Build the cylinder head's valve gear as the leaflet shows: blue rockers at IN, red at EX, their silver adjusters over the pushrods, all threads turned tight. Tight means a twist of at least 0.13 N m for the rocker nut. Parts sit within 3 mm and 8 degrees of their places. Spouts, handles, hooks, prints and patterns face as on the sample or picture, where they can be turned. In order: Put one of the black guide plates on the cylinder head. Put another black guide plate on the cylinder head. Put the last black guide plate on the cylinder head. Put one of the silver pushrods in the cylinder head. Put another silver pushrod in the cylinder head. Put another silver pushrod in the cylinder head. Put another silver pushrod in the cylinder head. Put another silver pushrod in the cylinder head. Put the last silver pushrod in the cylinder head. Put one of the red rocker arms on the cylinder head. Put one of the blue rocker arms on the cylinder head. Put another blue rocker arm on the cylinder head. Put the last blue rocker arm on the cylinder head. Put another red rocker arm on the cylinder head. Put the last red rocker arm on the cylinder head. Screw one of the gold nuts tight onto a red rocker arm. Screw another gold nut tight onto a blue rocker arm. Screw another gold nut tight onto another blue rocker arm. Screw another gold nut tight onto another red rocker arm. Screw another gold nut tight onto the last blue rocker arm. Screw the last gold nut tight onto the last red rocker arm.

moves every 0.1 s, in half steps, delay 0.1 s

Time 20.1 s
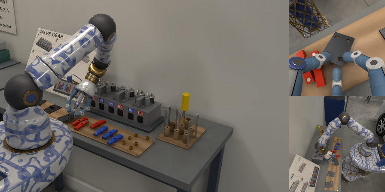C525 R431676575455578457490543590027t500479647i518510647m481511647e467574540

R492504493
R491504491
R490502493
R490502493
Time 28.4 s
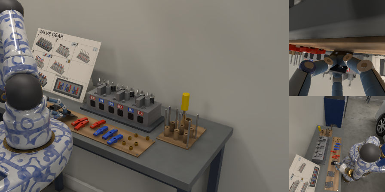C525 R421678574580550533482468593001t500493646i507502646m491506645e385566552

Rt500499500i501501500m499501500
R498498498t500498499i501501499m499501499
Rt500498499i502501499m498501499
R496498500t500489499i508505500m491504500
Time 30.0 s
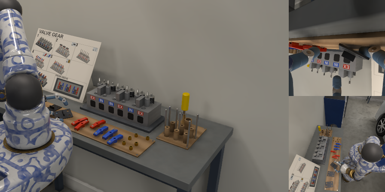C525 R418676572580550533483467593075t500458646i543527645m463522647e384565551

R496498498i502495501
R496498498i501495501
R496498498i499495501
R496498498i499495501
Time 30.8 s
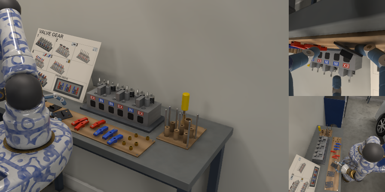C525 R417675572580550533482467593071t500458646i541520648m462522647e383564550

Ri496500499
hold
Ri497501499
hold
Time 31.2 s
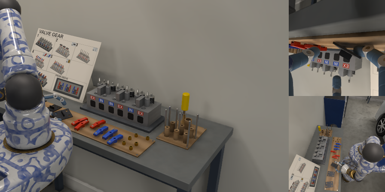C525 R417676572580550533482467593069t500458646i538520647m462522647e383564550

Ri498502500
hold
R498500500
R496500502i499501500
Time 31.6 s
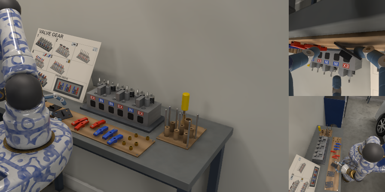C525 R417676572580550533482467593069t500458646i537521647m462522647e383564550

R494500504
R492500503
R490500503
R490500503
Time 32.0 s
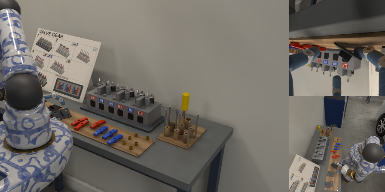C525 R415676573580550533482467593069t500458646i536522647m462522647e382565550

R492498503
R492498503i500501499
R492500503
R494500504
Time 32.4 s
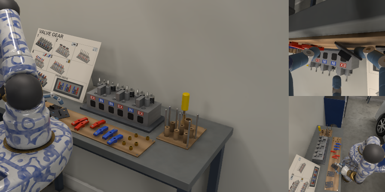C525 R413676573580550533482467593069t500458646i537522646m462522647e382565550

R496500502
hold
Ri500500501
hold
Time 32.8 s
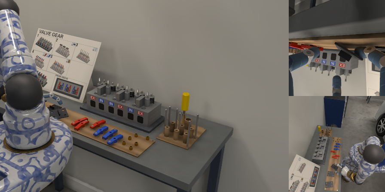C525 R412676574580550533482467593070t500458646i537522646m462522647e382565550

Ri500499501
Ri499499500
R500498500500500502500
R502498502498500506500i498499500
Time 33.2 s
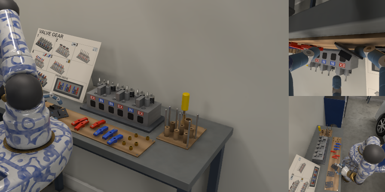C525 R412676574580550533482467593070t500458646i538522647m462522647e382565550

R504498500497500512500
R504500500497502516500
R504500500495504518500i498500499
R504500500495504520500
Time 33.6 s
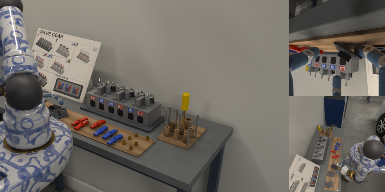C525 R413676574574560530487469594069t500458646i537521647m463522647e387560549

R504500500496506524500
R504500500496508526500
R506500500496508526500i500501500
R506502498496510528500
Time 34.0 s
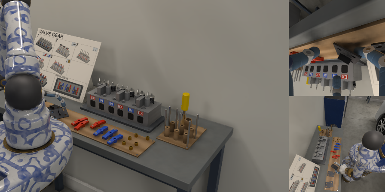C525 R413677574563573524498470595069t500458646i536521646m463522647e396553545

R504504498496512530500
R502504498496514530500
R502504498496516530500
R502502498496518530500
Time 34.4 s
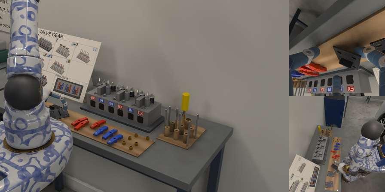C525 R413678573547587516515474595069t500458646i537521646m463521647e406548542

R502502498496518530500i500501501
R500504500496518528500
R498504498494520528500
R498502500494520526500
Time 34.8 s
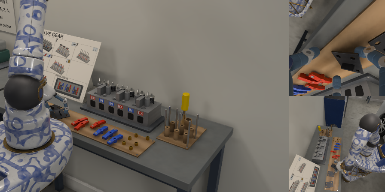C525 R412679572529595507534483592070t500458646i537522647m463521647e415546539

R498502500494520524500i500499500
R498504500494520524500
R498502500492518522500i500499499
R498500500493516518500
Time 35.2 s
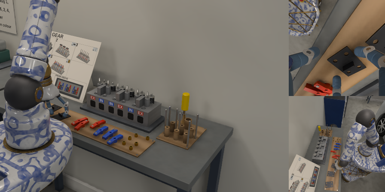C525 R411680572513599500550494587070t500458646i537522647m463521647e425547539

R496502500495514516500
R496502500495512514500
R498500500495510510500
R500500500498506506500
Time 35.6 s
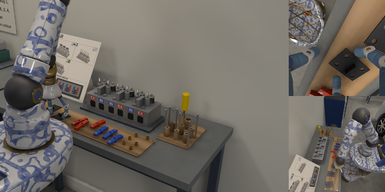C525 R410680572503600495558502581069t500458646i537521646m463521647e432548539

hold
hold
R500488500t500504500i496498500m504498500
R500476500500496500500t500509500i492495500m509495500e511490483
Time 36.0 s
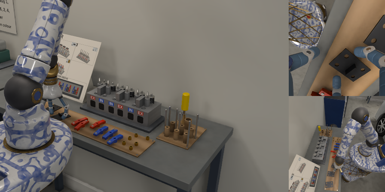C525 R410679572502600495559503581068t500458646i537521646m463521647e432548538

R504476502500480500500t500511500i490494500m511494500
R509484509502460502500t500511500i490494500m511494500
R515488515502436504500t500511500i490494500m511494500
R519492517502420504500t500511500i490494500m511494500
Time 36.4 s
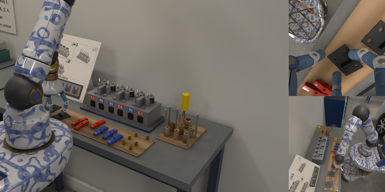C525 R412675574502600496532503595041t500472646i525514646m475514647e437547535

R517496517504424504500t500511500i490494500m510494500
R513500515504436504500t500502500i497498499m504498499e538516497
R509502511502456502500t500506498i491495496m509494496e528514500
R506504504502476500500t500503500i497499500m502499500e514508501
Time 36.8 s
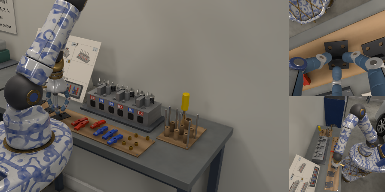C525 R415675577500600499484501599022t500480646i517509645m485509646e445550534

R502502502502488500500t500504499i495497499m505497498
R500500500500496500500t500499501i502501502m498501502
Rt500501500i499499500m502499500
Rt500506498i493496497m507496497
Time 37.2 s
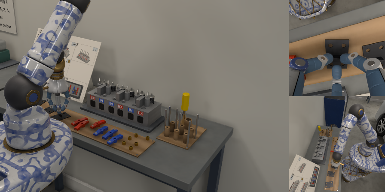C525 R415675577500600499479501598016t500483646i514508646m487508646e446551535

R500502500t500501500i499500500m501499500
R500512500t500498501i502501501m497502501
R500522500
R500524500
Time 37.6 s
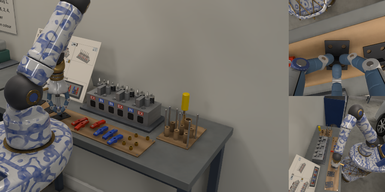C525 R415678577500600499479501598015t500484646i513508646m487507646e446552536

R500520500m498501501
R500510500i501501501
R500502500
hold
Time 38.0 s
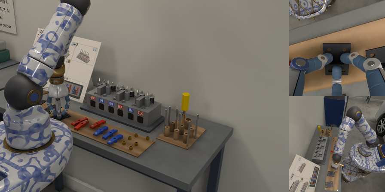C525 R415681577500600499479501598017t500483646i515509647m486508647e446554538

hold
Rt500505500i496497500m504497500
hold
Ri495497500m505497500
Rt500505500i495497500m505497500
Ri495498500m500500499
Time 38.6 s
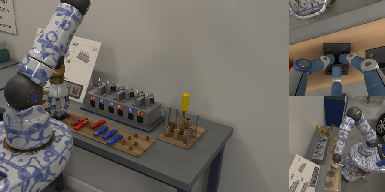C525 R415680577500600499479501598008t500488646i511506647m489506647e446553538

Rt500505500i495497499m500501499
Rt500506499i499500499
Rt500501499i498499499m503499499
Rt500507496i489494493m514492493
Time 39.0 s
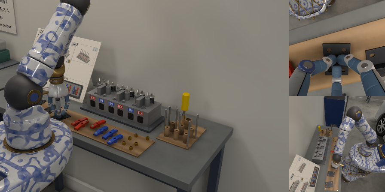C525 R415680577500600499479501598004t500492647i508505647m488507647e446553538

Rt500514491i479488485m523487485
Rt500516490i477487483m524486483
Rt500513493i482491488m519490488
R502492500500502500500
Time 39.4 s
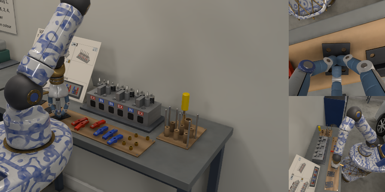C525 R415681577500600499479501598000t500493646i506503646m491505646e446554538

R504480502500504500500
R515464511500514500500t500513492i482492488
R536446523500532500500
R558430536500548500500t500514491i480490486m521488485
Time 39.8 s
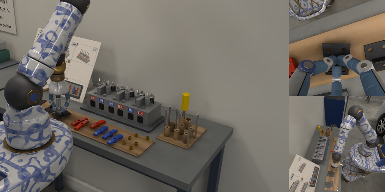C525 R418675579500600499488501599000t500493646i506503646m490505646e447550533

R573418545500562500500t500516490i477489483m523486483
R581414552500572500500t500518488i475488480m526485480
R585414552500574500500i475488481e506490476
R587420552500574500500e507496488
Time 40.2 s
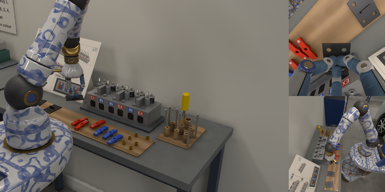C525 R434657590500600499536501593000t500494645i505503646m490505646e448546525

R588426554500576498500t500517489i476486480e504502502
R579442552500570498500t500518489m525486481
R565464543500558500500
R548488529500542498500
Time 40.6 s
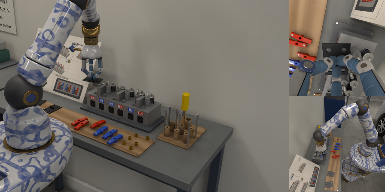C525 R452642601499600499579501561000t500494645i506503645m491505646e449548527

R527510516500524498500t500518488
R512514507
R504508502502502498500
R500502500
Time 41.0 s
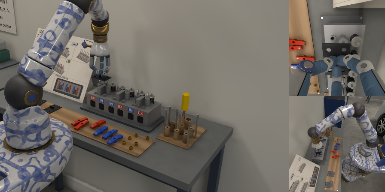C525 R458644604500600499588501547000t500494645i506503645m491505646e450550530

hold
hold
R500504500498500498500
R500510502498502494500
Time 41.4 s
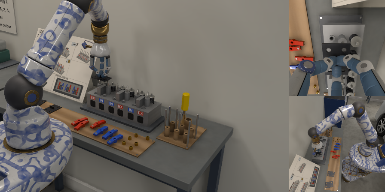C525 R458644604501600499588500547000t500494645i506503645m491505646e450550530

R500512502
R500514500
R500518498498500500500
R500520498
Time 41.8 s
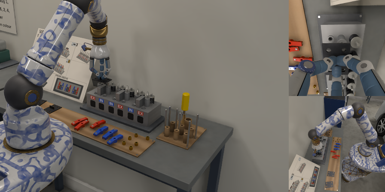C525 R458647604503600499589498546000t500494645i506503645m491505646e450551532

R500522500
R500524500
R500520500
R500512500
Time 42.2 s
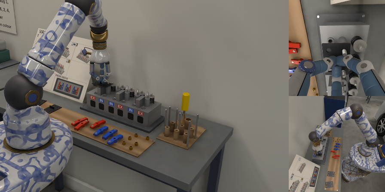C525 R458652604503600498589498546000t500494645i505503645m491505646e451552533

hold
hold
R498500500t500514492i481489487m520489487
Rt500505497i493496496m507496496
Rt500499500i501500500m499500500
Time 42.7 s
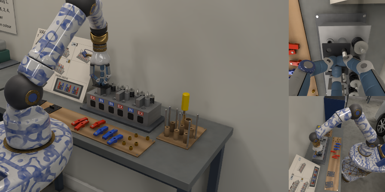C525 R458653604503600498589498546000t500493645i506503646m490505646e451553534

Rt500499500i501500500m499500500
R500500500t500498500i502501500m499501500
Rt500498500i502501500m499501500
Rt500494500i507504500m496503500
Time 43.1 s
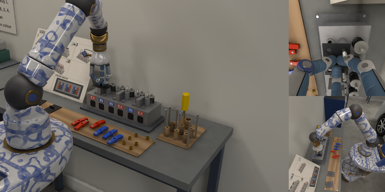C525 R458653604503600498589498546005t500491646i507504646m488507647e451553534

Rt500493500i508505500m495503499
Rt500494501i509505501m495503500
Rt500495501i507504501m498501500
Rt500496501m501500501
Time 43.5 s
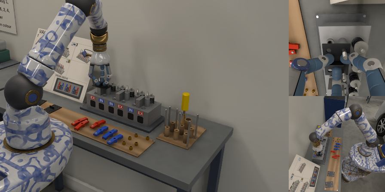C525 R458653604503600498589498546018t500485646i515509646m483509646e451553534

Rt500498501i502501500m501500500
R500498500t500504499i494496498m505497498
R500486500t500509496i488492494m511494494
R498472500t500513494i483490491m515491491
R486468497500496500500t500496502i503501502m497502502
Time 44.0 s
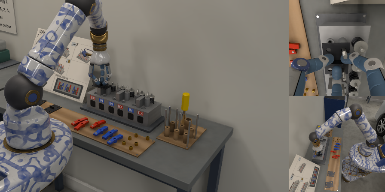C525 R458651604503600498589498546005t500489644i509505643m491505643e450551533

R470478494500492500500i508505505
R442500492500484502500e488490495
R419522488500478502500e486496503
R405538487500474502500t500499500e479498511
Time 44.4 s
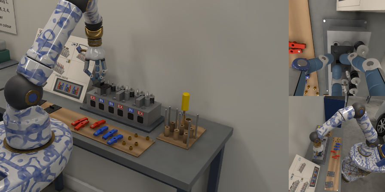C525 R449649603503600498584499554016t500484647i514508646m486508646e447549532

R399548485500472502500e479502519
R399552485500472502500
R401554485500474502500
R405556485500474502500
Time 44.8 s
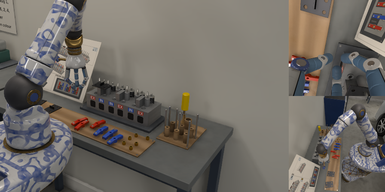C525 R426660600502600499571499571017t500483647i514509646m485509646e441550537

R409556486500476502500
R423552488500480504500
R442542492502484502500
R466530494502490502500
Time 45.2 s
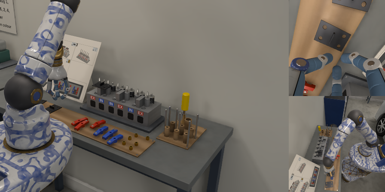C525 R408672597501600499558500582018t500483647i514509646m485509646e435555545

R480520497500494502500
R492510499
R498502500
hold
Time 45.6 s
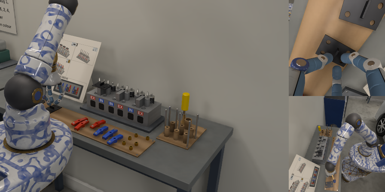C525 R404676597500600499554501584018t500483647i514509646m485509646e434556547

hold
R500512500
R498522500
R500522500e503514512
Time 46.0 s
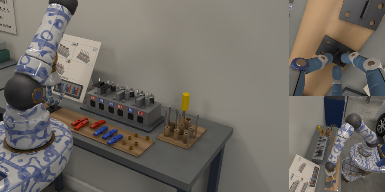C525 R404677597500600499554501584018t500483647i514509646m485509646e433557548

R500518500e505512510
R500510500
R500504500
hold
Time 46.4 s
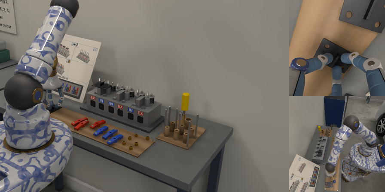C525 R404681597500600499554501584018t500483647i514509646m485509646e434559550

hold
Rt500503500i498499500m502499500
Rt500505500i496497500m504498500
Rt500505500
Rt500505500i496497500m504497500
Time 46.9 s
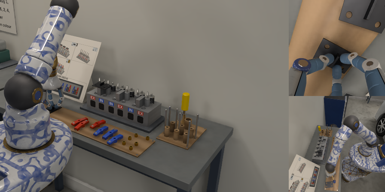C525 R404681597500600499554501584011t500487647i512507647m488507647e434559550

Rt500499500i496498500m504497500
Rt500499500i495498500m504497500
Ri500500499m505497500
Rm503498500
